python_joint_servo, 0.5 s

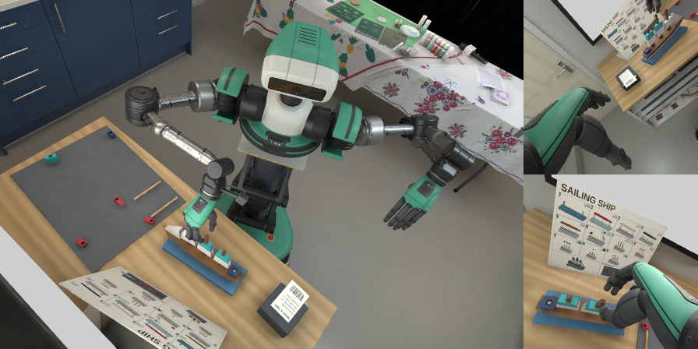R joints 110 48 -92 117 68 -88 103, 506 -120 241, 4 21 -98, 87 -49 -7, 27, tips 15 25 124, 24 67 126, 6 68 125, -10 40 66, -21 39 60. L joints 93 118 -51 120 124 -84 -18, 297 411 364, 0 0 -100, -87 49 0, 96, tips 15 12 123, 21 -106 124, 4 -106 125, -13 -107 122, -28 -104 102. Torso joints 245. Base. Camera 894 -8 1146, -59 -1 -81, -25 95 17
right.servo_j([1.928, 0.837, -1.604, 2.041, 1.179, -1.535, 1.792])
right.gripper.move(0.027)
right.move_thumb(0.015, 0.025, 0.124)
right.move_index(0.024, 0.067, 0.126)
right.move_middle(0.006, 0.068, 0.125)
right.move_ring(-0.010, 0.040, 0.066)
right.move_little(-0.021, 0.039, 0.060)
left.servo_j([1.618, 2.055, -0.883, 2.093, 2.163, -1.471, -0.320])
left.gripper.move(0.096)
left.move_thumb(0.015, 0.012, 0.123)
left.move_index(0.021, -0.106, 0.124)
left.move_middle(0.004, -0.106, 0.125)
left.move_ring(-0.013, -0.107, 0.122)
left.move_little(-0.028, -0.104, 0.102)
torso.move(0.245)
base.move(0.000, 0.000, 0.000)

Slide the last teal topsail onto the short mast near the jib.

right.servo_j([1.825, 1.308, -1.554, 2.221, 1.206, -1.446, 1.887])
right.gripper.move(0.028)
right.move_little(-0.022, 0.040, 0.059)
left.servo_j([1.618, 2.055, -0.881, 2.093, 2.162, -1.472, -0.320])
